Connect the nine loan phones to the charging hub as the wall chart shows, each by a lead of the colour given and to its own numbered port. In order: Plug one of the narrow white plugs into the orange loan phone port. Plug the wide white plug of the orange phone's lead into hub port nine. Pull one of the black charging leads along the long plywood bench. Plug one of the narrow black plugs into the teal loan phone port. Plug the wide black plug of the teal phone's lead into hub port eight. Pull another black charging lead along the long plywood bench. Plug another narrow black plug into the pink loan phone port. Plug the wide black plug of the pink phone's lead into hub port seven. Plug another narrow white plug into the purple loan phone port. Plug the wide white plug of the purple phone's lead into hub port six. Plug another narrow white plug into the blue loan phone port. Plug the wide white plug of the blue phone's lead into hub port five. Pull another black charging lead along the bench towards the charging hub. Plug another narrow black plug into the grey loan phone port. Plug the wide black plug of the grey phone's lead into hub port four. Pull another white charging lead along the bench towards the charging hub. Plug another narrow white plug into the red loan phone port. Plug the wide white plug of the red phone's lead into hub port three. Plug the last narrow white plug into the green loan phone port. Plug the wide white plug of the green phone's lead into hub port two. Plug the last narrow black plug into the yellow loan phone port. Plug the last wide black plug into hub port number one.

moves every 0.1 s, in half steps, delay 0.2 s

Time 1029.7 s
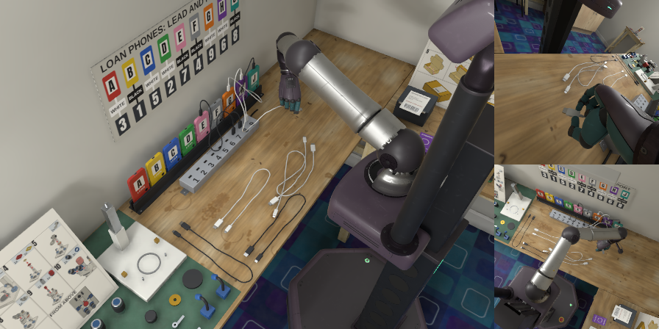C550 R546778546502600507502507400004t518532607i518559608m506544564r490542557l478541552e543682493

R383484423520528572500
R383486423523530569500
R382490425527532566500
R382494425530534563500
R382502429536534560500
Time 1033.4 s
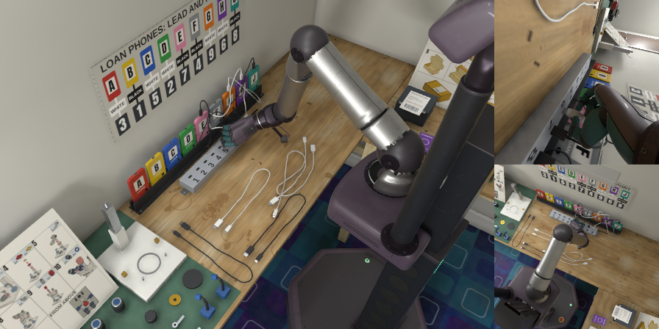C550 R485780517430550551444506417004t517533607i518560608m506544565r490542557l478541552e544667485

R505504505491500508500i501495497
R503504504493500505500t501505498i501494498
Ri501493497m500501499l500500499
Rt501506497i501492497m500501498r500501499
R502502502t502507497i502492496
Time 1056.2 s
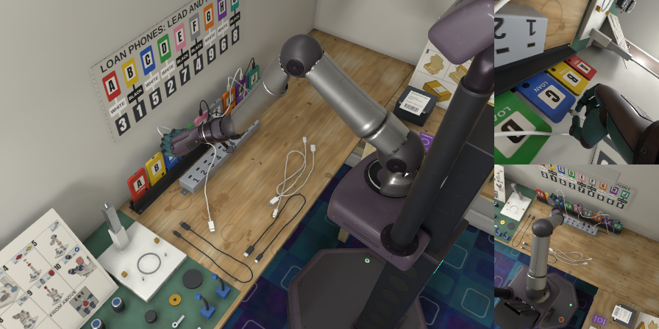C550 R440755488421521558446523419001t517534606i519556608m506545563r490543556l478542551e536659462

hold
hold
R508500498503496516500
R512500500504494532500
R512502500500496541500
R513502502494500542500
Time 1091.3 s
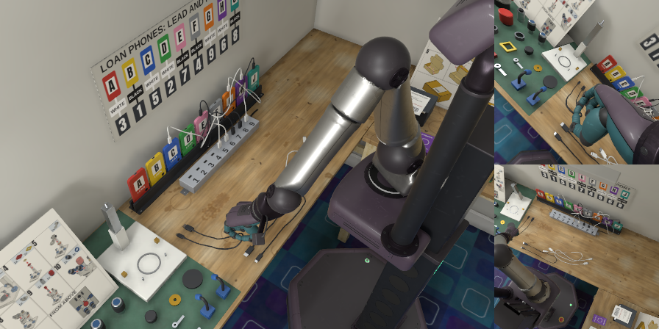C550 R500756401509600497406510532000t518539607i520550608m507545562r490543556l478542551e569630421

R456402559499450486500
R452402566499448486500
R447404573499448486500e497508582
R447414575499454486500e481520603
R447428575500464490500e468538628
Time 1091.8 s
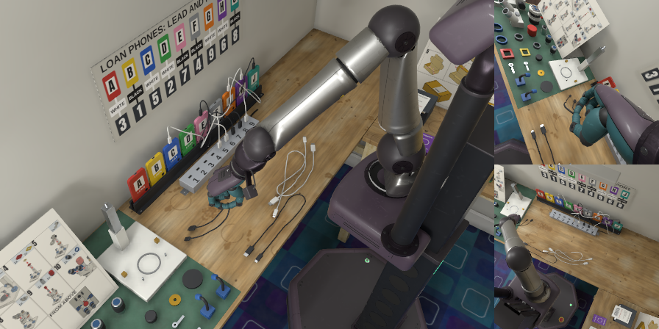C550 R491735412519598501402519499000t518539607i520550608m507545562r490543556l478542551e576627440

R451440573501476494500e466546631
R458452567e472544609
R471466550e481532571
R485482527
R494492511
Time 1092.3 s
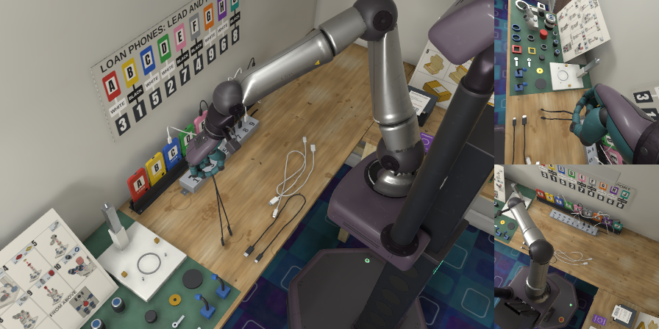C550 R481721427525597507406526476000t518539607i520550608m507545562r490543556l478542551e571633462

hold
hold
hold
hold
hold
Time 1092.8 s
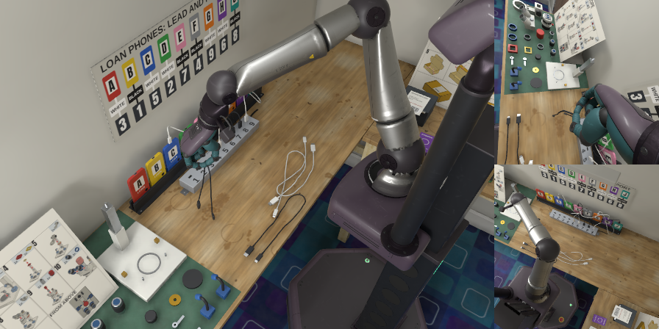C550 R478719431525597507406526476000t518539607i520550608m507545562r490543556l478542551e570635467

R506498499
R506498497
hold
hold
hold
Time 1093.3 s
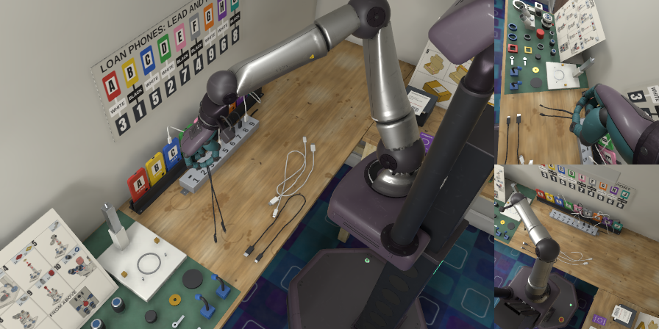C550 R479719431525597507406526476000t518539607i520550608m507545562r490543556l478542551e570635467

hold
hold
hold
hold
hold
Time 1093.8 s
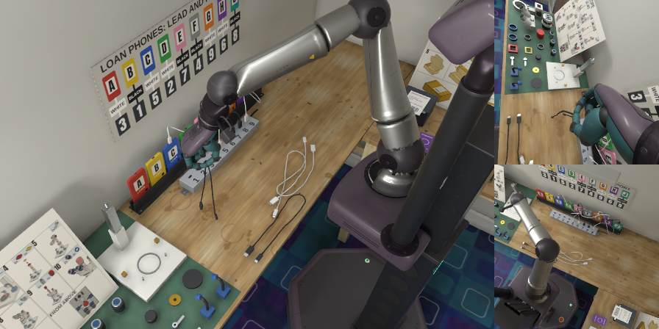C550 R479719430525597507406526476000t518539607i520550608m507545562r490543556l478542551e570635467

hold
hold
hold
hold
hold
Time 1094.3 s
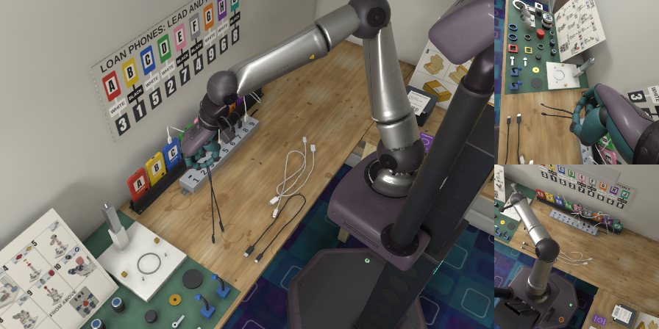C550 R479719430525597507406526476000t518539607i520550608m507545562r490543556l478542551e570635467

hold
hold
hold
hold
hold
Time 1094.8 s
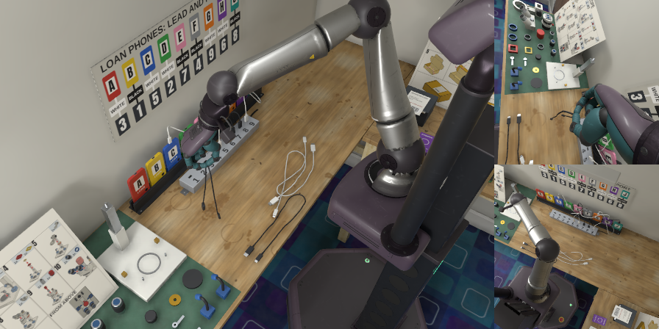C550 R479719430525597507406526476000t518539607i520550608m507545562r490543556l478542551e570635467

hold
hold
hold
hold
hold
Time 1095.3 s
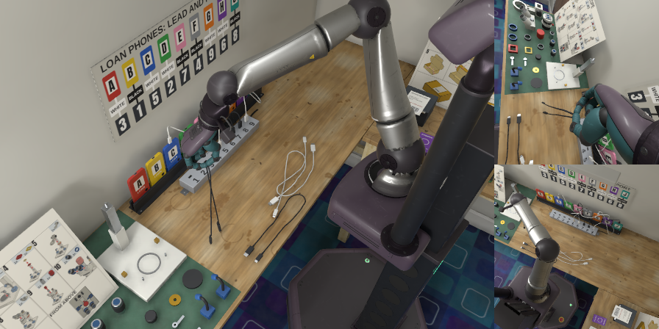C550 R479719430525597507406526476000t518539607i520550608m507545562r490543556l478542551e570635467

hold
hold
hold
hold
hold
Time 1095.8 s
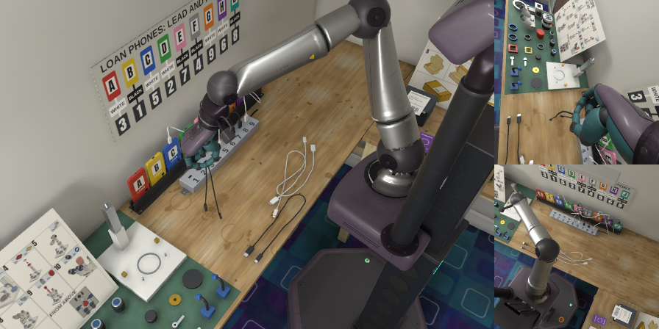C550 R479719430525597507406526476000t518539607i520550608m507545562r490543556l478542551e570635467

hold
hold
hold
hold
hold
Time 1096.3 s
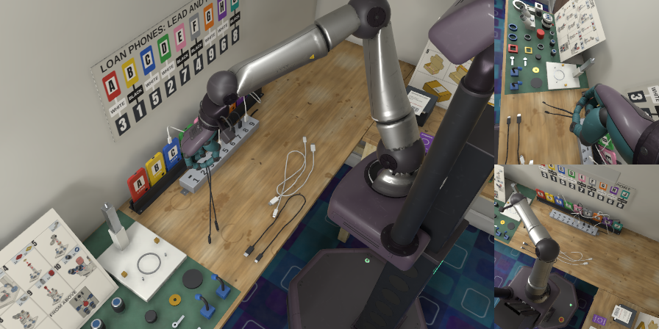C550 R479719430525597507406526476000t518539607i520550608m507545562r490543556l478542551e570635467

hold
hold
hold
hold
hold
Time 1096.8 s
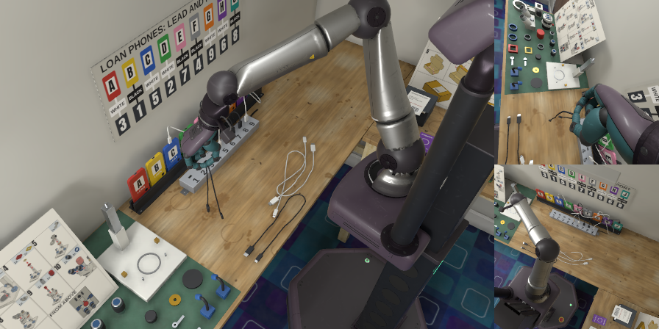C550 R479719430525597507406526476000t518539607i520550608m507545562r490543556l478542551e570635467

hold
hold
hold
hold
hold
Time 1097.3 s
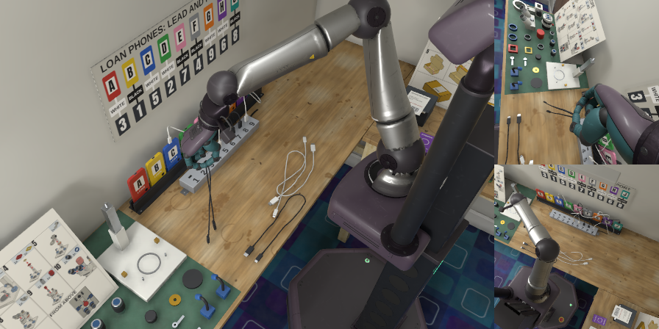C550 R479719430525597507406526476000t518539607i520550608m507545562r490543556l478542551e570635467

hold
hold
hold
hold
hold
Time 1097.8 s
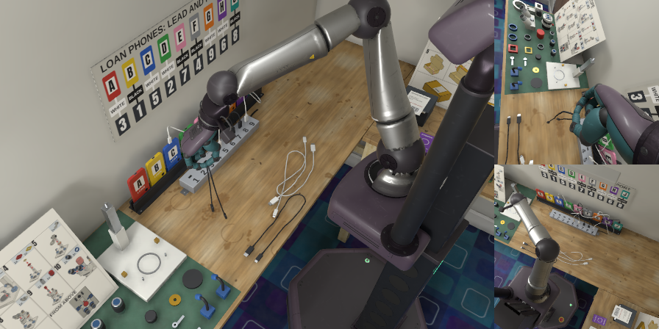C550 R479719430525597507406526476000t518539607i520550608m507545562r490543556l478542551e570635467

hold
hold
hold
hold
hold
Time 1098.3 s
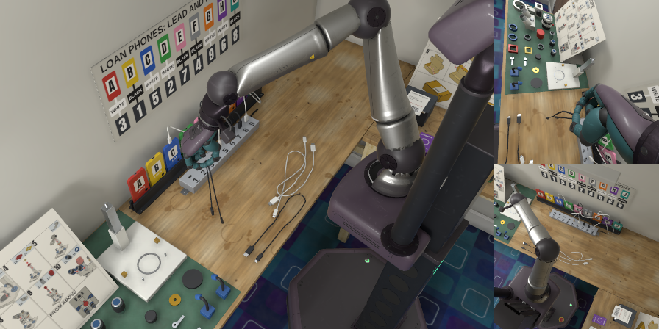C550 R479719430525597507406526476000t518539607i520550608m507545562r490543556l478542551e570635467

hold
hold
hold
hold
hold
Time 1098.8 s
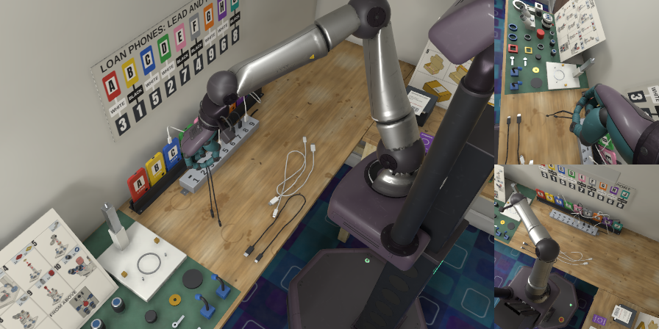C550 R479719430525597507406526476000t518539607i520550608m507545562r490543556l478542551e570635467

hold
hold
hold
hold
hold
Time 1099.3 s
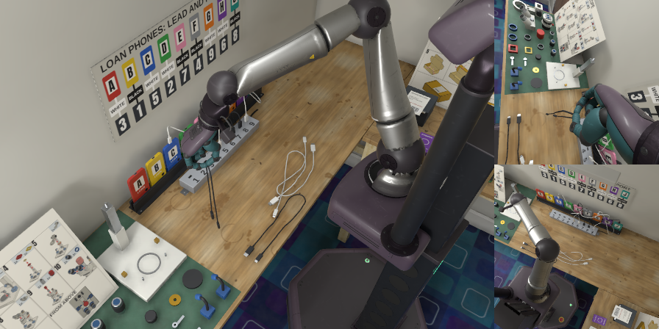C550 R479719430525597507406526476000t518539607i520550608m507545562r490543556l478542551e570635467

hold
hold
hold
hold
hold
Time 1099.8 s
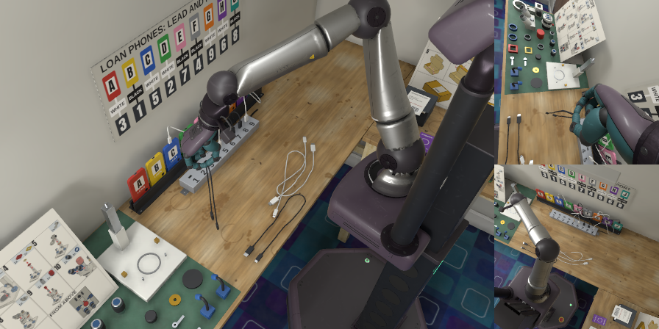C550 R479719430525597507406526476000t518539607i520550608m507545562r490543556l478542551e570635467

hold
hold
hold
R492494512500502500500e491510516
R481492526500504500500e483522530
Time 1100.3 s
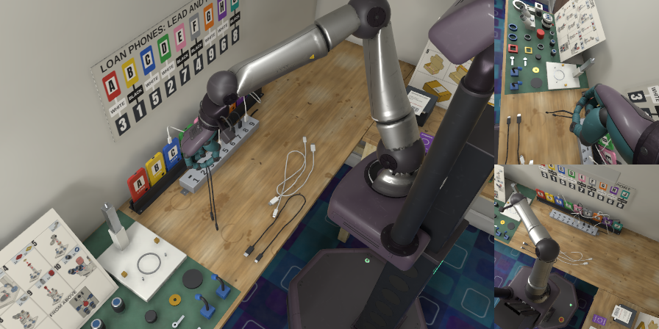C550 R479719430525597507406526476000t518539607i520550608m507545562r490543556l478542551e570635467

R471506538500506500500e472534544
R467524541500506500500e464542548
R473534532e466544547
R482536522e471540542
R492524512e481528530
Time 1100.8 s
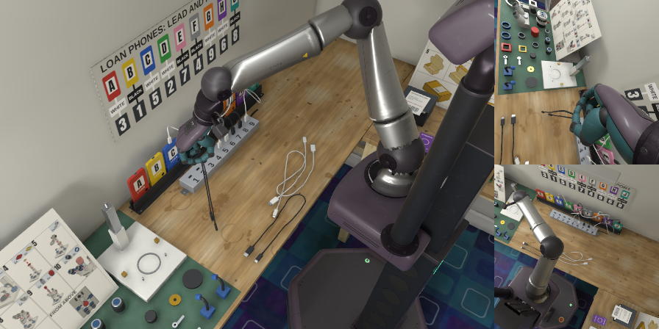C550 R474720435525597506406526478000t518539607i520550608m507545562r490543556l478542551e567640472

hold
hold
hold
hold
hold
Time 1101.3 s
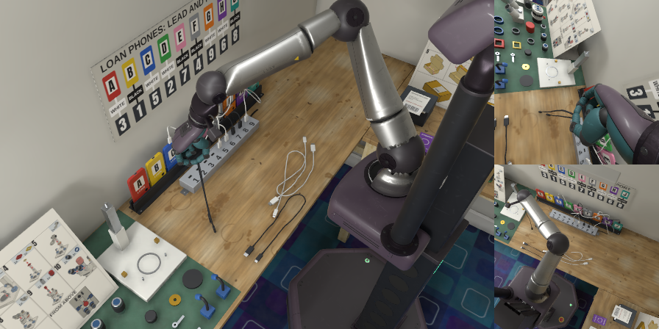C550 R472725438525597506406526479000t518539607i520550608m507545562r490543556l478542551e563645478

R519502513e513504516
R534506528e527510536
R554516547e545518556
R567524561e557528573
R576536567498500502500e568532577
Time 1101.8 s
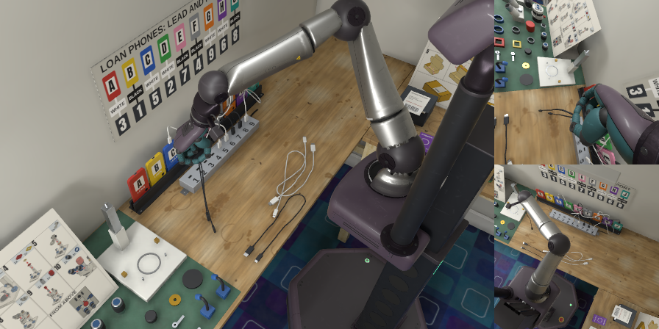C550 R474725440525597506406526479000t518539607i520550608m507545562r490543556l478542551e565645480

R581542570499500504500e578524567
R581552570497500507500e584530565
R580558568498500509500e585536563
R576564565498500511500e584538557
R573568563498500511500e582532545
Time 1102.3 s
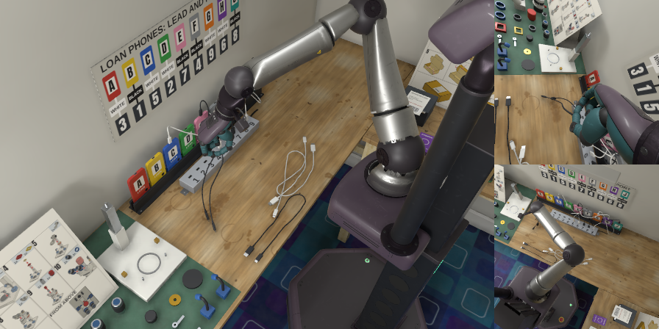C550 R488733453523597506405524479000t518539607i520550608m507545562r490543556l478542551e579650494

R571574560498500511500
R568578558496500511500
R566584557496500513500
R563586553496500513500
R558590550498500513500e551530521
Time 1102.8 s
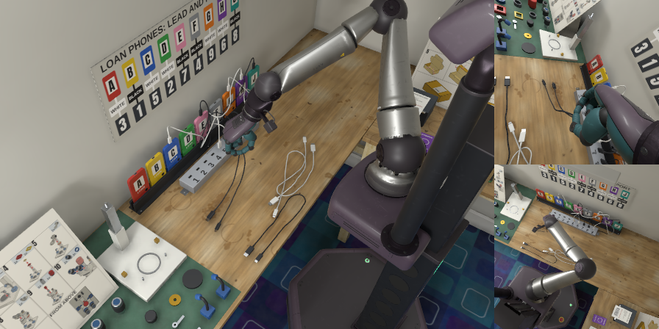C550 R502747466516599504404516479000t518539607i520550608m507545562r490543556l478542551e595657503

R555594544498500513500e540530519
R551598541498500513500e528534521
R548602538498500513500e516536521
R541604535498500511500e507544525
R536606530498500511500e515574538
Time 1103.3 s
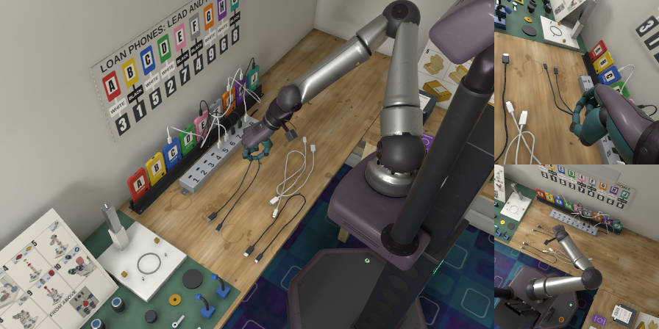C550 R513766476507600502403507478000t518539607i520550608m507545562r490543556l478542551e606664509

R529604523e521598545
R523596516499500506500e522604543
R516582509e519594533
R509564506500500502500e515580524
R504542501
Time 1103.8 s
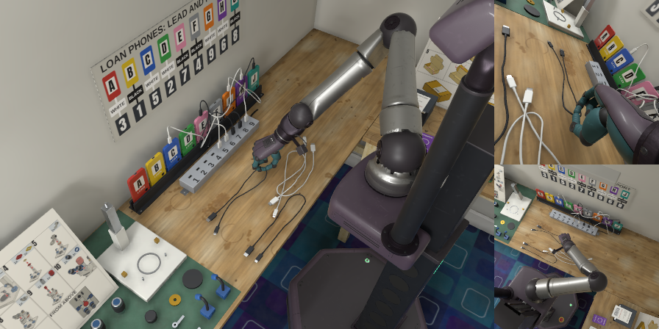C550 R520787482501600500402501478000t518539607i520550608m507545562r490543556l478542551e609679516

hold
hold
hold
hold
hold
